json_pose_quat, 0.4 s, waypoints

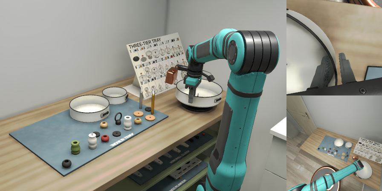R 528 49 829, 0 0 -100, -91 42 0, 20. Camera -835 310 1497, 90 -2 -43, 0 -100 4
{"arm": {"position": [0.528, 0.049, 0.829], "rotation": [0.002, 0.537, -0.844, 0.000], "gripper": 0.020}}

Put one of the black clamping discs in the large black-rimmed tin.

{"arm": {"position": [0.524, 0.055, 0.881], "rotation": [0.003, 0.540, -0.841, 0.000]}}
